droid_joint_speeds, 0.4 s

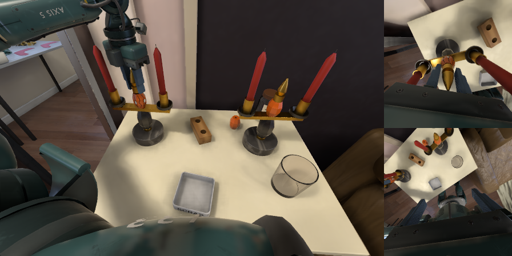R joints 157 7 -115 64 155 -110 53, 351 -34 492, 0 0 -100, 0 -100 0, 110. L joints 129 70 -114 105 -75 99 26, 408 368 212, 0 0 -100, -13 -99 0, 33. Torso joints 492. Base. Head 26 45. Camera 103 35 454, 64 31 -70, 43 -90 0

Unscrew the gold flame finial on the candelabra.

[0.00, 0.00, 0.00, 0.00, 0.00, 0.00, 0.00, 0.00, 0.00, 0.01, 0.00, 0.00, 0.00, -0.01, -1.09, 0.83, 0.001, 0.000, 0.000, 0.000, 0.00, 0.00]
